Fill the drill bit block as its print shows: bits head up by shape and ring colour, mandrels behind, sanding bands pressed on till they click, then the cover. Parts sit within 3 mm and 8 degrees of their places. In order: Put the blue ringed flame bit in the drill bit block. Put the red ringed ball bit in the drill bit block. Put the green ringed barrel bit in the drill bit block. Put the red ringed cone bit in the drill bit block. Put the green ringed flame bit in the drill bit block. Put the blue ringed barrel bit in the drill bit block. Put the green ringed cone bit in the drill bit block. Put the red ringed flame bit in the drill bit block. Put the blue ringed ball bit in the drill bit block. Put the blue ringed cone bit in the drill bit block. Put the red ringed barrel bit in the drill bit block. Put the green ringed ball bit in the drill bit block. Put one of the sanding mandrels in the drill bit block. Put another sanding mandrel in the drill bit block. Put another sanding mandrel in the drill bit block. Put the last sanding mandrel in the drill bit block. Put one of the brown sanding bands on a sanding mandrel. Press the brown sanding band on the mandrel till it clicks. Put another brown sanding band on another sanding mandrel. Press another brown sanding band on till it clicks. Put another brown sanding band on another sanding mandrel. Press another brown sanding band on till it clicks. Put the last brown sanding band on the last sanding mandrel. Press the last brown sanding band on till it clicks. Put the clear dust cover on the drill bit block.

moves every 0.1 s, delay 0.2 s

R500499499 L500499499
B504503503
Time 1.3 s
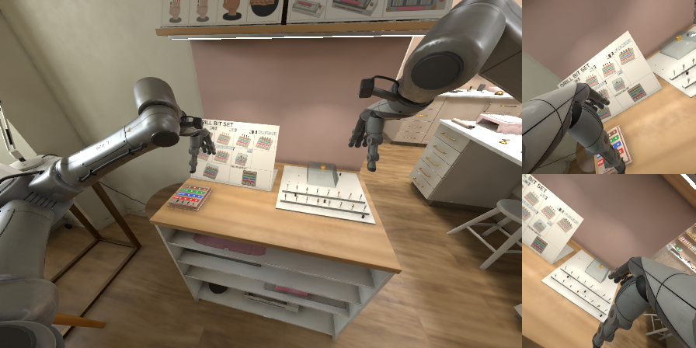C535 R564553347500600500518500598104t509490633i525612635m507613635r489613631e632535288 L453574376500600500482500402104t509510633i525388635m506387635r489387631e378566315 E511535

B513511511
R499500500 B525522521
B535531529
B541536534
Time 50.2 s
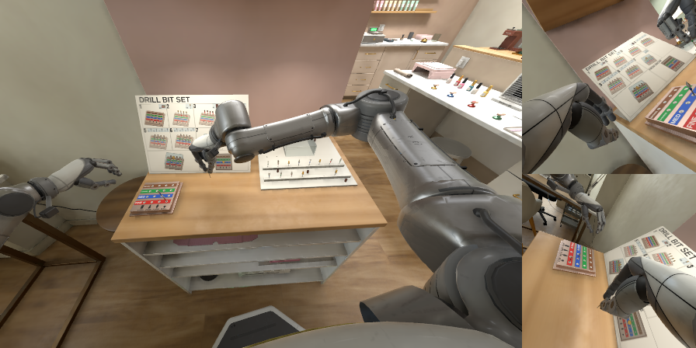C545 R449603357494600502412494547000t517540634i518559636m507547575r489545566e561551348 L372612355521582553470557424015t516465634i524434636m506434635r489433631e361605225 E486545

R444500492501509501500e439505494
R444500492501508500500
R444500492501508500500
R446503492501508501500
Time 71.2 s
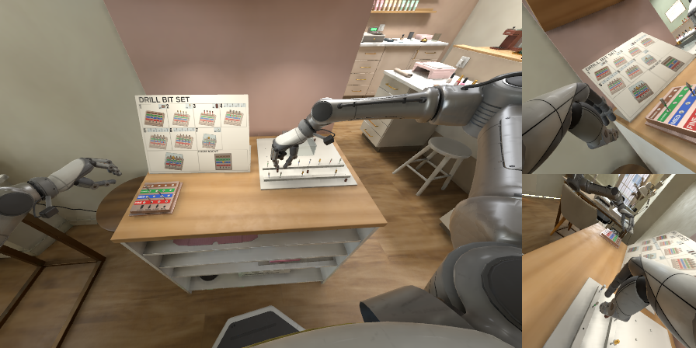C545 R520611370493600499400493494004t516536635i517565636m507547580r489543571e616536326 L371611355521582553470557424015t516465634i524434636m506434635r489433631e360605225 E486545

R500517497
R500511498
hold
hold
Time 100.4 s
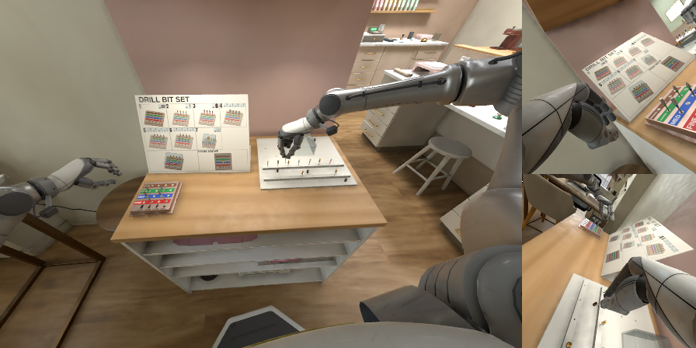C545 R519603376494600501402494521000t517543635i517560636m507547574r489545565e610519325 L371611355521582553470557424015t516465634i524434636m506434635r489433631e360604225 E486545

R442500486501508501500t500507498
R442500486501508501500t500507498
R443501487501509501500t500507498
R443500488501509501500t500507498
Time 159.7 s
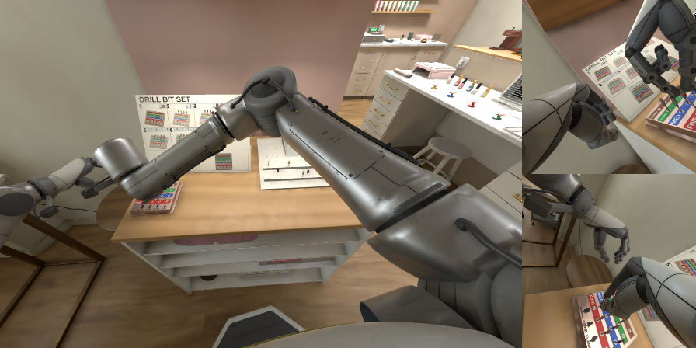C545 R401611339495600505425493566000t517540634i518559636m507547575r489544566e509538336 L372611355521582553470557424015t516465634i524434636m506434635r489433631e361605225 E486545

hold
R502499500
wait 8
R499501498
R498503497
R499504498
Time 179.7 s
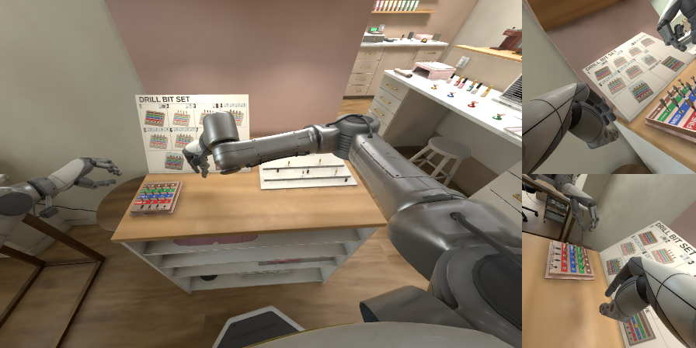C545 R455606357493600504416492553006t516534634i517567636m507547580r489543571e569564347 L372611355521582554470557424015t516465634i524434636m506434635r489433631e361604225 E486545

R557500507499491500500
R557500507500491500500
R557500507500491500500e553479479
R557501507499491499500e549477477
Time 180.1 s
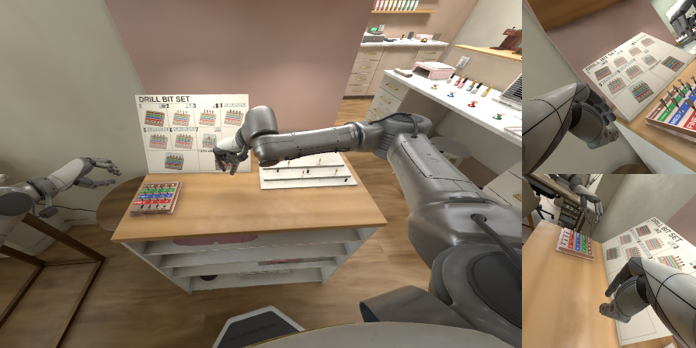C545 R478606360493600504410492542006t516534634i517567636m507547580r489543571e593560341 L372611355521582554470557424015t516465634i524434636m506434635r489433631e361604225 E486545

R557500507499491499500e545477475
R557500507499491500500e542477473 Le500500502
R557500508499491500500
R557501508500491500500
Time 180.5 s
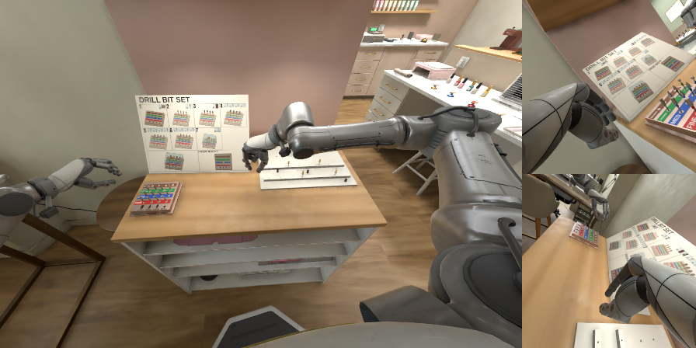C545 R501607363493600502405493530006t516534634i517567636m507547580r489543571e613551330 L371612355521582554470557424015t516465634i524434636m506434635r489433631e361605225 E486545

R556500507500491500500
R556500507499491499500
R556500507499491499500
R557500507500491499500
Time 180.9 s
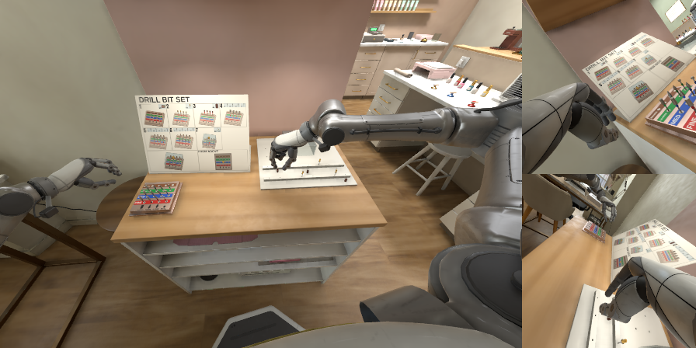C545 R524607366493600502402493518006t516534634i517567636m507547580r489543571e626543318 L371611355521582554470557424015t516465634i524434636m506434635r489433631e360604225 E486545

R557500507500492500500
R556500508499492500500
R556501508499492499500e510495485
R555501507499492499500e507496489
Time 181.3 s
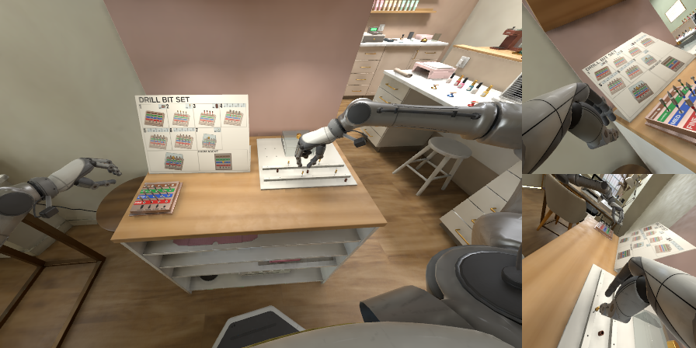C545 R547608370492600501400492506006t516534634i517567636m507547580r489543571e634540308 L371611356521582554470557424015t516465634i524434636m506434635r489433631e360604225 E486545

R554501507499493499500e505498492
R549502506499494499500
R538504505500496499500
R524507502500497499500
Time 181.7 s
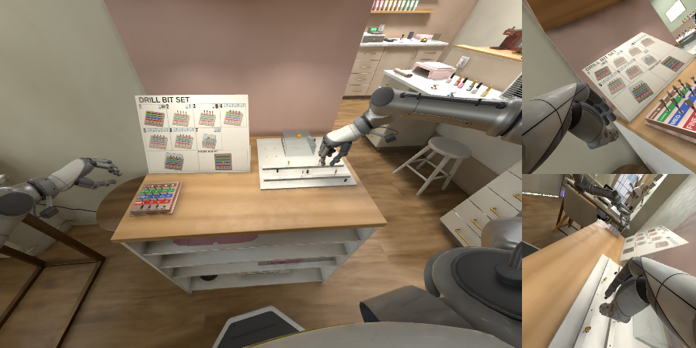C545 R569608372492600500400492496006t516534634i517567636m507547580r489543571e637539302 L371611355521582553470557424015t516465634i524434636m506434635r489433631e360604225 E486545

R511505501
hold
R500499499
hold
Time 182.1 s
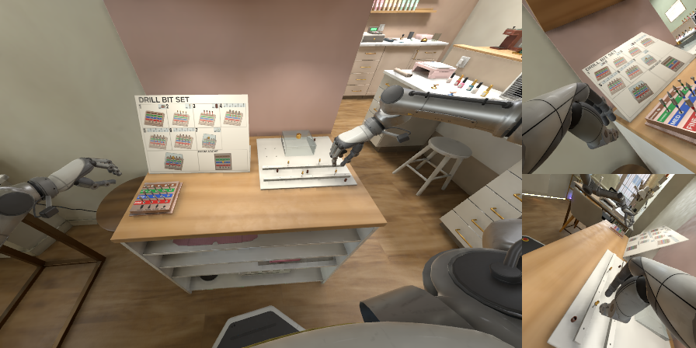C545 R575610373493600500400493493006t516534634i517567636m507547580r489543571e637539302 L371611355521582553470557424015t516465634i524434636m506434635r489433631e360604225 E486545

hold
hold
R499500500
hold
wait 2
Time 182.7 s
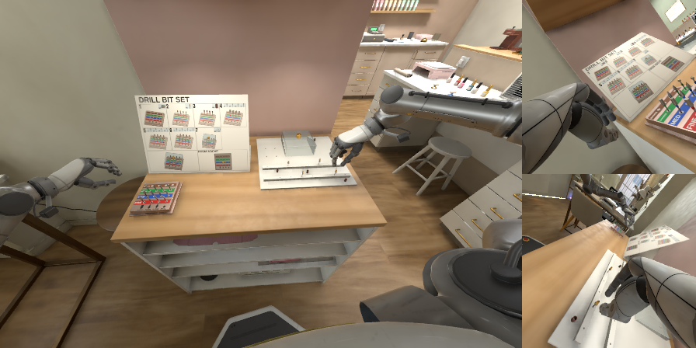C545 R575611373493600500400493493006t516534634i517567636m507547580r489543571e637540302 L371611356521582553470557424015t516465634i524434636m506434635r489433631e360604225 E486545

R500499498
hold
hold
hold
hold
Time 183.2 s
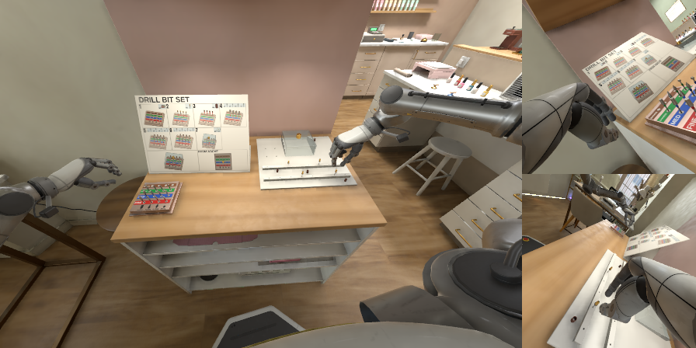C545 R575611373493600500400493493006t516534634i517567636m507547580r489543571e637540302 L371611355521582553470557424015t516465634i524434636m506434635r489433631e360604225 E486545

R499506498
R498512496
R498516496
R499514497
R500509498
R500502498
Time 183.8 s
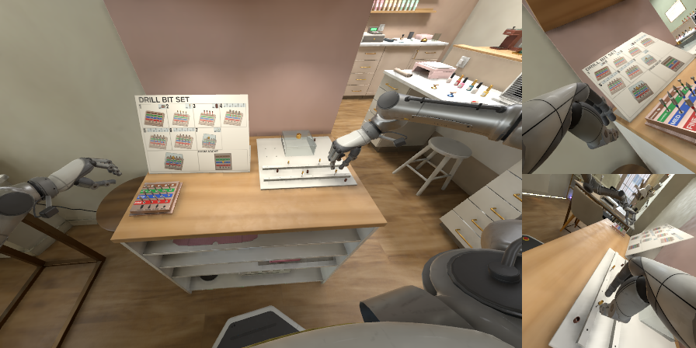C545 R574616372493600500400493493006t516534634i517567636m507547580r489543571e637542303 L371611356521582553470557424015t516465634i524434636m506434635r489433631e360604225 E486545

hold
hold
Rt500503500i500497500
Rt501506500i501494500
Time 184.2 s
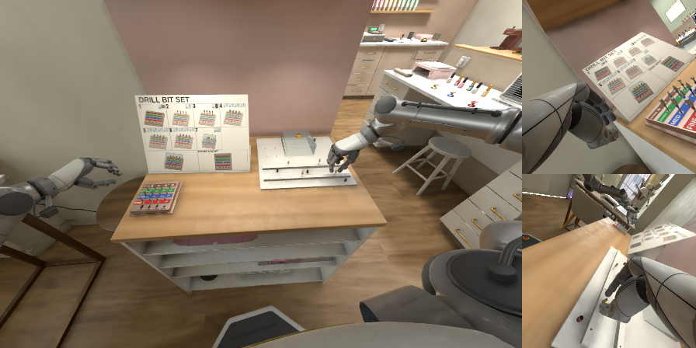C545 R574617372493600500400493494006t516534634i517567636m507547580r489543571e637542302 L371611356521582553470557424015t516465634i524434636m506434635r489433631e360604225 E486545

Ri501493500
Rt501505500i501493500
Rt501505500i501494499
Rt500501500
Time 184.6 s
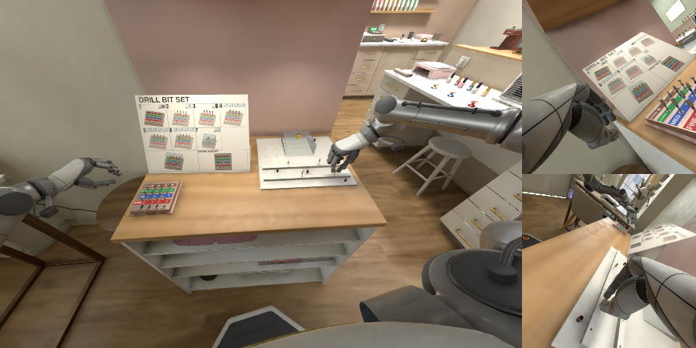C545 R574617372493600500400493493000t517540635i517560637m507547580r489543571e637542302 L371611355521582553470557424015t516465634i524434636m506434635r489433631e360604225 E486545

Rt500504498i501494498m500500498r500500498
Rt501505498m500500497r500500497
Rt501507498i501494498m500500496r500500497
Rm500500497r500500497
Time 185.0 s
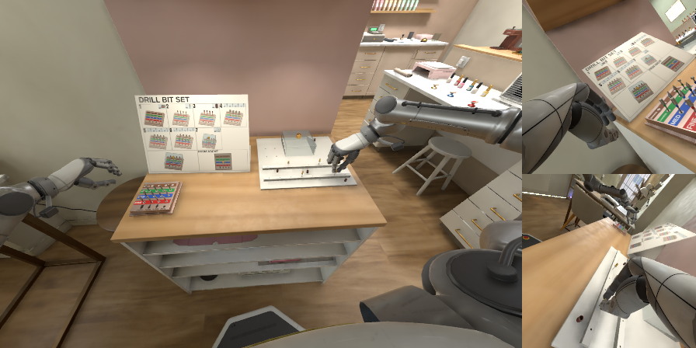C545 R574617372493600500400493493000t517540634i518558636m507547578r489543569e637542302 L371611355521582553470557424015t516465634i524434636m506434635r489433631e360604225 E486545

hold
Rm500500498r500501498
hold
R500498499
R500493499
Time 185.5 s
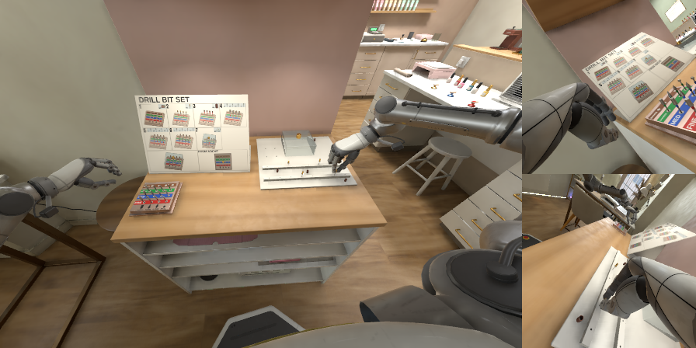C545 R574617372493600500400493493000t517540635i518558636m507547574r489544566e637542302 L371611355521582553470557424015t516465634i524434636m506434635r489433631e360604225 E486545

R500485499
R498475499
R493468499
R476472497499503500500
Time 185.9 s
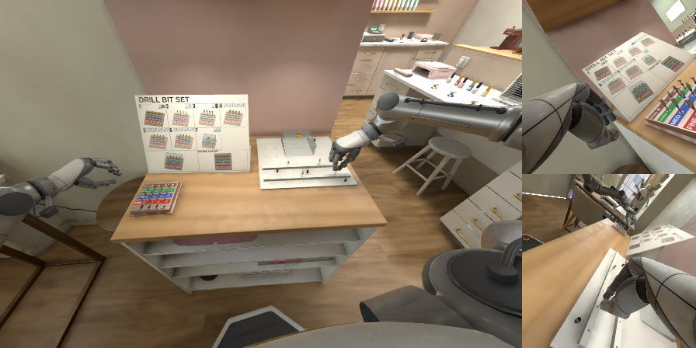C545 R574612372493600500400493494000t517540635i518558636m507547574r489544566e638540301 L371611355521582553470557424015t516465634i524434636m506434635r489433631e360604225 E486545

R458480496499505500500e494494508
R446490494500507500500e491498514
R442495494501507501500e489501517
R441499493500508501500
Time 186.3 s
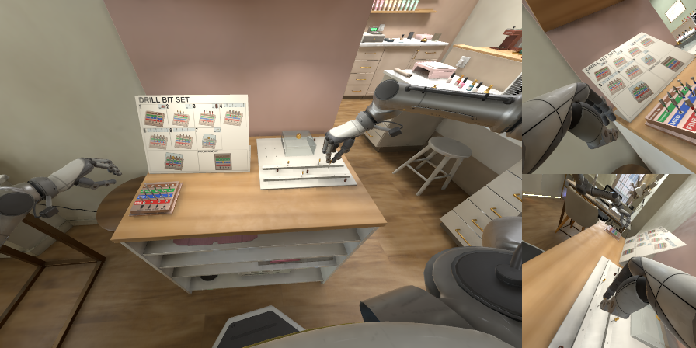C545 R559604371494600500400494500000t517540635i518558636m507547574r489544566e636537304 L371611356521582553470557424015t516465634i524434636m506434635r489433631e360604225 E486545

R441500493500508501500
R441500494501509501500
R441499494501509501500
R441499493501509501500
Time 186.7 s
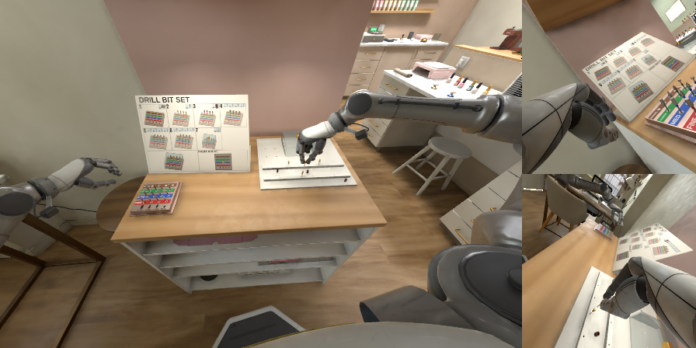C545 R535603369494600500401494511000t517540635i518558636m507547574r489544566e630540313 L371611355521582553470557424015t516465634i524434636m506434635r489433631e360604225 E486545

R442500493501509501500
R442500494501510501500e468512531
R441500494500510501500
R441500494500510501500
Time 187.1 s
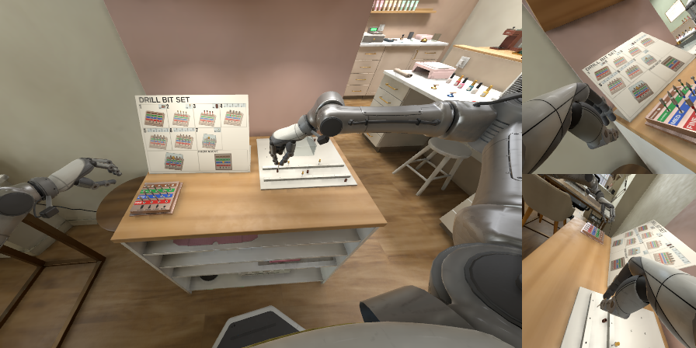C545 R511603367494600501403494524000t517540635i518558636m507547574r489544566e619544325 L371611355521582553470557424015t516465634i524434636m506434635r489433631e360604225 E486545

R441500494501510500500
R442500494501510500500
R442500494501510501500
R442500494501510501500
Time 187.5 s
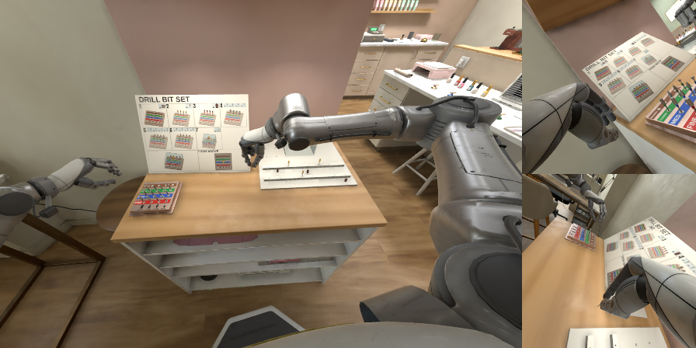C545 R487603364494600502407494537000t517540635i518558636m507547574r489544566e600551338 L371611355521582553470557424015t516465634i524434636m506434635r489433631e360604225 E486545

R442500494501509501500
R442500494501509500500e440512516
R442500495501509500500e438509512
R442500495501509500500e437508508
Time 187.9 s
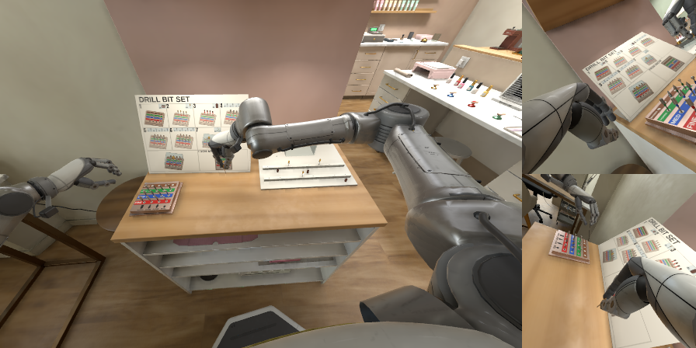C545 R463603362494600503413494549000t517540635i518558636m507547574r489544566e577557346 L372612355521582553470557424015t516465634i524434636m506434635r489433631e361604225 E486545

R443500494501509501500e437507504
R442500494501508501500
R443501495501508501500
R446507495501507500500
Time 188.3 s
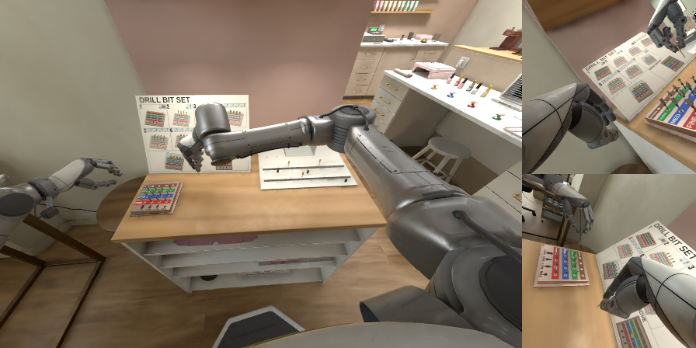C545 R438603360495600504420493559000t517540635i518558636m507547574r489544566e551559348 L372612355521582553470557424015t516465634i524434636m506434635r489433631e361604225 E486545

R453512495501506500500
R469519497e465510491
R486521499501502501500e484512494
R498515500e495511497
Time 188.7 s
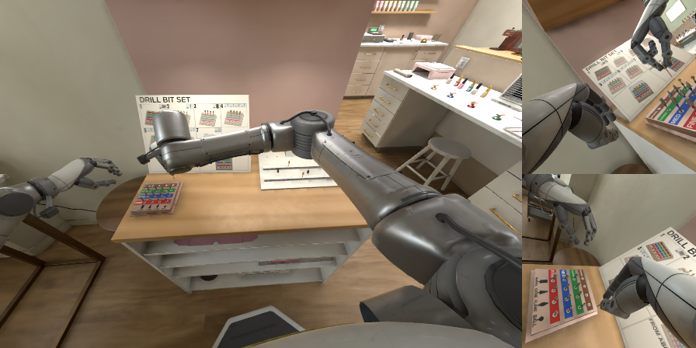C545 R419608358496600504424494565000t517540635i518558636m507547574r489544566e531562345 L372612355521582553470557424015t516465634i524434636m506434635r489433631e361604225 E486545

hold
hold
hold
hold
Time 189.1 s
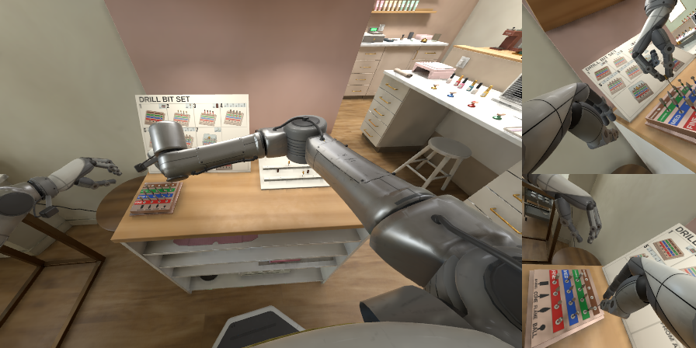C545 R418612358495600505425493566000t517540635i518558636m507547574r489544566e530564344 L372611355521582553470557424015t516465634i524434636m506434635r489433631e361604225 E486545

hold
R502499500
R503499500
hold
hold
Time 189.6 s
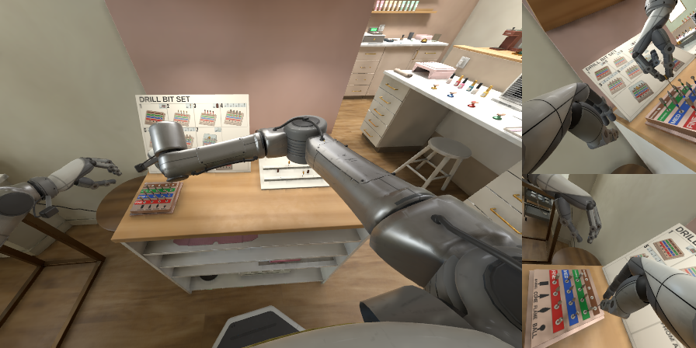C545 R418612358495600505425493566000t517540635i518558636m507547574r489544566e530564344 L372611355521582553470557424015t516465634i524434636m506434635r489433631e361604225 E486545

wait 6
R501501499
R500503498
R500504498
R501504499
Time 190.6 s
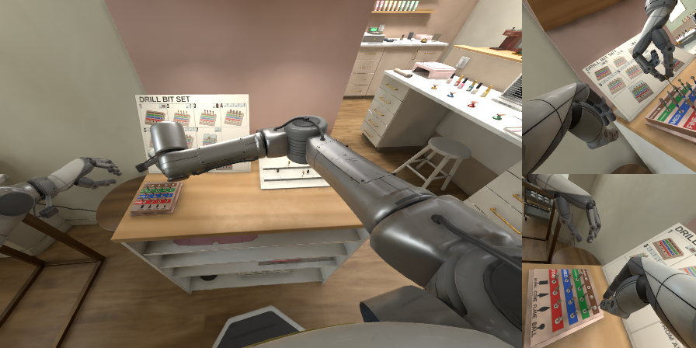C545 R419612358495600505425493566000t517540635i518558636m507547574r489544566e530565344 L372611355521582553470557424015t516465634i524434636m506434635r489433631e361604225 E486545

R502505500
R502506500
R501506499
R501506499
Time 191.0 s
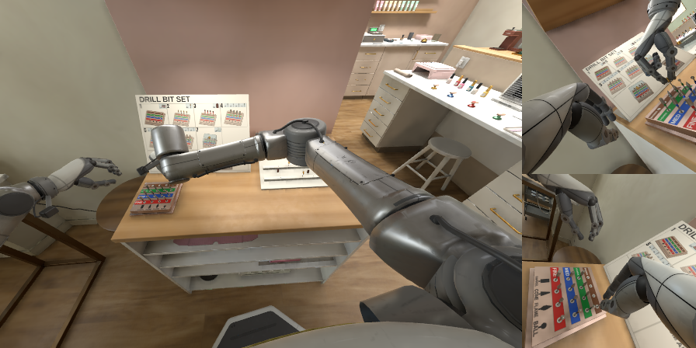C545 R419615358495600505425493566000t517540635i518558636m507547574r489544566e530567344 L372611355521582553470557424015t516465634i524434636m506434635r489433631e361604225 E486545

R501504499
hold
hold
hold
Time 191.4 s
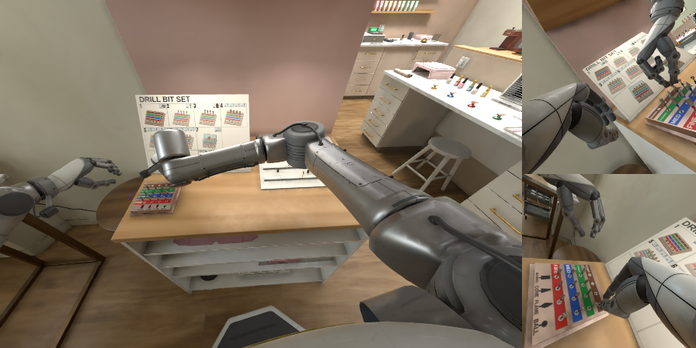C545 R418617358495600505425493566000t517540635i518558636m507547574r489544566e530568343 L372611355521582553470557424015t516465634i524434636m506434635r489433631e361604225 E486545

hold
hold
R501498499
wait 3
R501499499t501503499i500497499
Rt500499500i500499500
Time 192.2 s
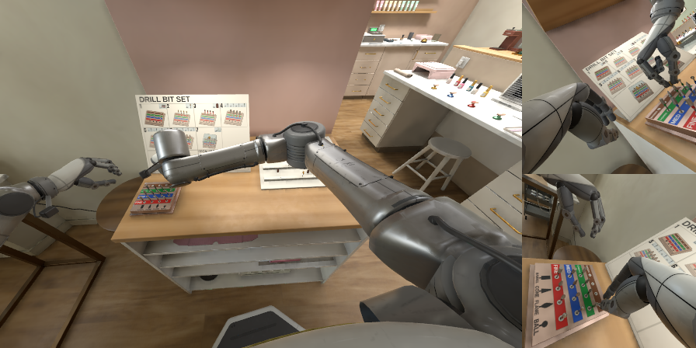C545 R418617358495600505425493566000t517540635i518558636m507547574r489544566e530568343 L372611355521582553470557424015t516465634i524434636m506434635r489433631e361604225 E486545

Ri500501500
hold
Rt500499500i500501500
Ri500501500
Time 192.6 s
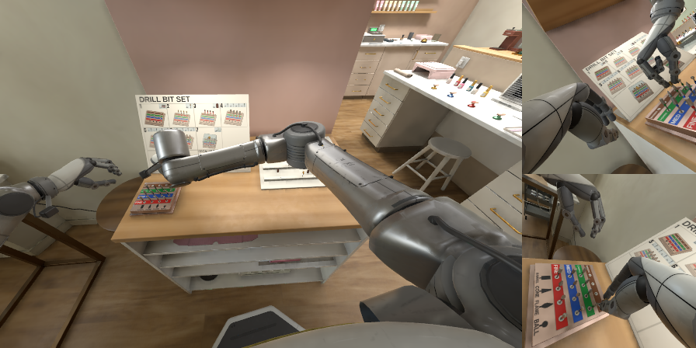C545 R418617358495600505425493566000t517539635i518560636m507547574r489544566e530568343 L372611355521582553470557424015t516465634i524434636m506434635r489433631e361604225 E486545

Rt499496500i499505500
Rm500500503r500499503
Rt500499500m500500502r500499504
Rm500500502r500500504
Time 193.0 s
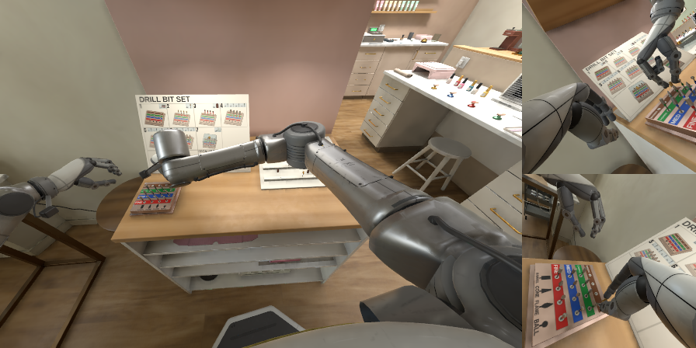C545 R418617358495600505425493566003t516536635i517563636m507547575r489544567e530568343 L372611355521582553470557424015t516465634i524434636m506434635r489433631e361604225 E486545

Rm500500502
Ri500501499r500500502
Rm500500502
Rm499500502
hold
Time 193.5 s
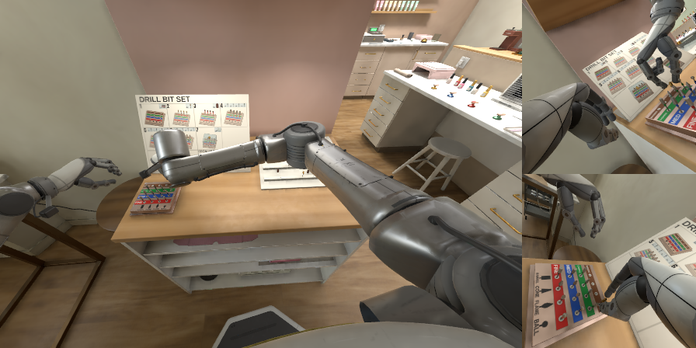C545 R418617358495600505425493566004t516536635i517565635m507547578r489544571e530568343 L372611355521582553470557424015t516465634i524434636m506434635r489433631e361604225 E486545

R501498499m500500501
R501494499
R501485499
R510480500500498500500
R526478502500496500500
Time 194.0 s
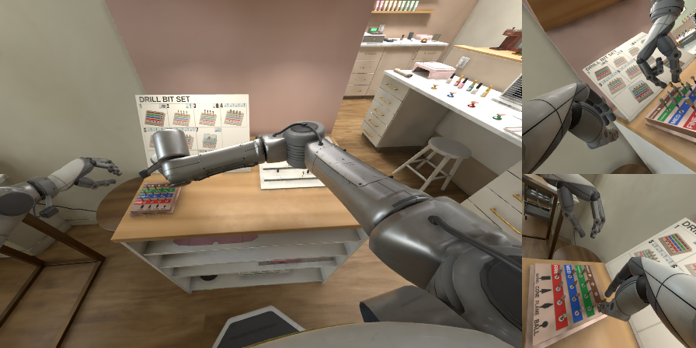C545 R418616358495600505425493566004t516536635i517565635m507547580r489543571e530567343 L372611355521582553470557424015t516465634i524434636m506434635r489433631e361604225 E486545

R541483504500494500500
R551491505500493500500e551492509
R555498505499491500500
R557500505499490499500
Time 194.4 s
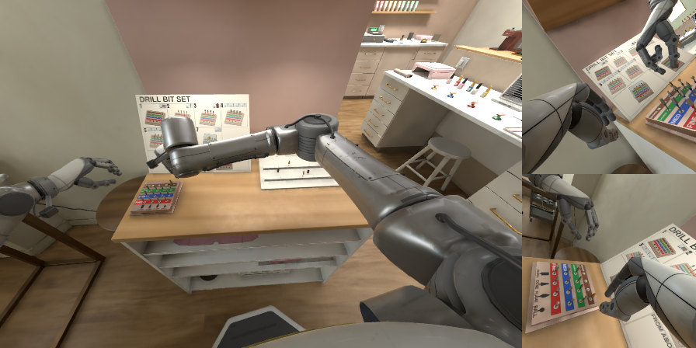C545 R430608359494600505421492561004t516536635i517565635m507547580r489543571e546563347 L372611355521582554470557424015t516465634i524434636m506434635r489433631e361604225 E486545

R556500505499490499500
R556500505499490500500
R556499505500489500500e556487493
R557499506500489500500
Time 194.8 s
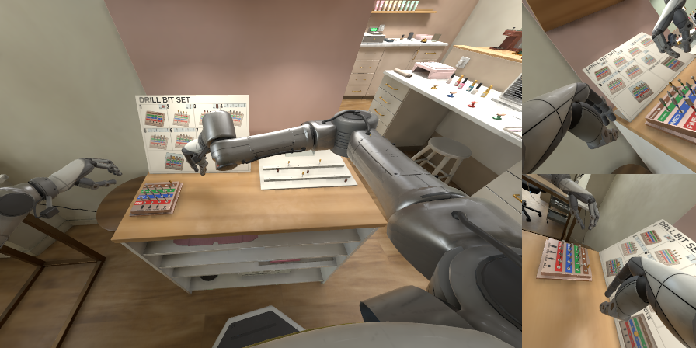C545 R452609362494600504414493550004t516536635i517565635m507547580r489543571e570562347 L372612355521582554470557424015t516465634i524434636m506434635r489433631e361604225 E486545

R557499506499489499500
R557500505499489499500
R557500505499488500500
R556500506499488500500
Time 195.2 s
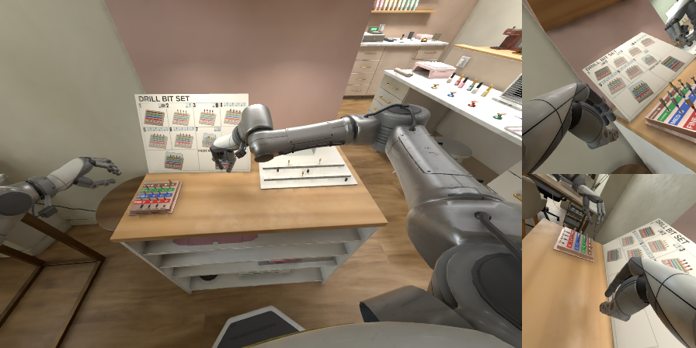C545 R474608364493600503407493536004t516536635i517565635m507547580r489543571e592554341 L372611355521582554470557424015t516465634i524434636m506434635r489433631e360604225 E486545

R556499506499489500500
R556499505500489499500e536477477
R556499505500489499500
R556499506500489500500
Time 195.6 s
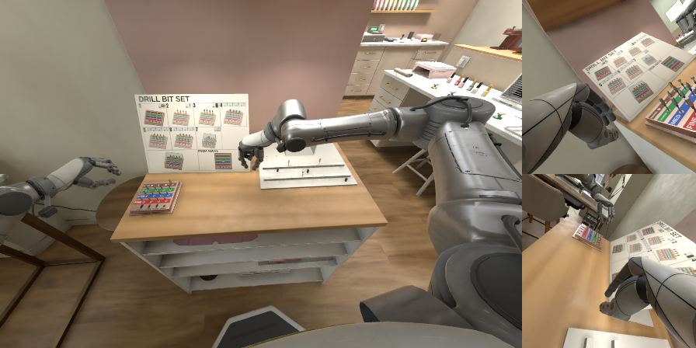C545 R497608366493600502402493520004t516536635i517565635m507547580r489543571e610546332 L371611355521582554470557424015t516465634i524434636m506434635r489433631e360604225 E486545

R556500506499490500500
R557500506499491499500
R555500505499491499500
R552500505499492499500e517496482
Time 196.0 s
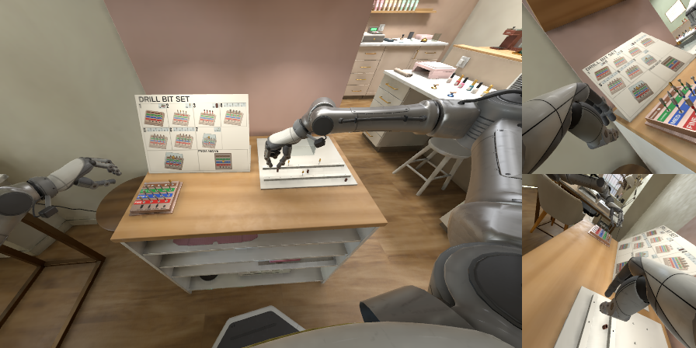C545 R519608369492600501400492506004t516536635i517565635m507547580r489543571e622542322 L371611355521582554470557424015t516465634i524434636m506434635r489433631e360604225 E486545

R543502504499493500500
R530506503500495500500
R518506502
R507503500500499499500
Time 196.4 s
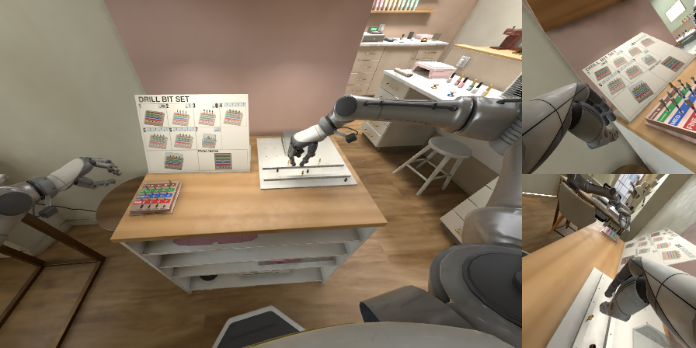C545 R539609371492600500400492495004t516536635i517565635m507547580r489543571e628541315 L371611355521582554470557424015t516465634i524434636m506434635r489433631e360604225 E486545

hold
hold
hold
hold
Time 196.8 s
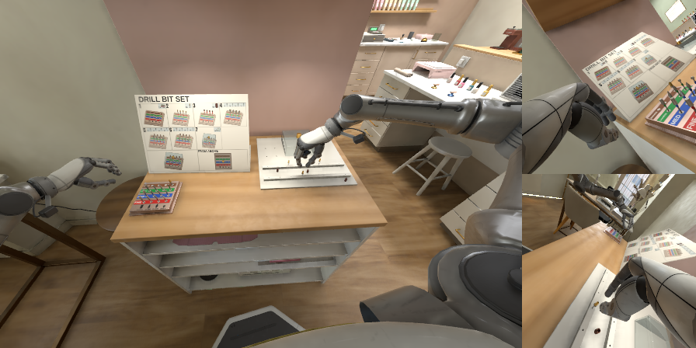C545 R542610371493600500400493494004t516536635i517565635m507547580r489543571e629542314 L371611355521582553470557424015t516465634i524434636m506434635r489433631e360604225 E486545

hold
R500500500
hold
R500500499
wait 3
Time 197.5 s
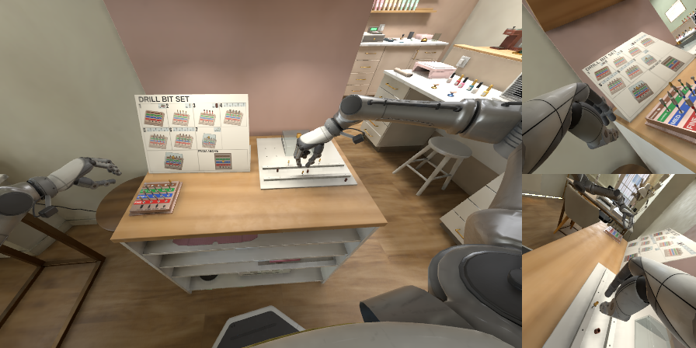C545 R541610371493600500400493494004t516536635i517565635m507547580r489543571e629542315 L371611355521582553470557424015t516465634i524434636m506434635r489433631e360604225 E486545

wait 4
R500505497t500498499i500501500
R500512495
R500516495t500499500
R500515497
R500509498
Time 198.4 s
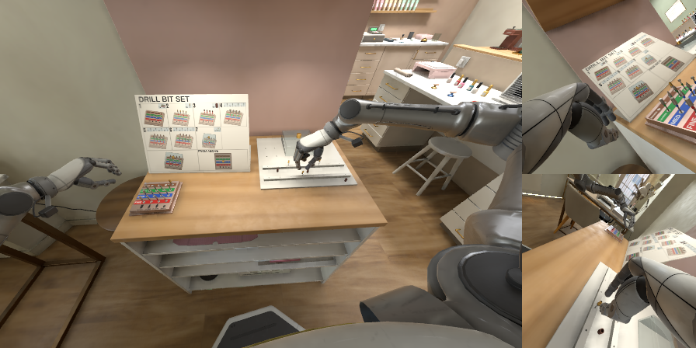C545 R541615370493600500400493494006t516535634i517566635m507547580r489543571e629543315 L371611355521582553470557424015t516465634i524434636m506434635r489433631e360604225 E486545

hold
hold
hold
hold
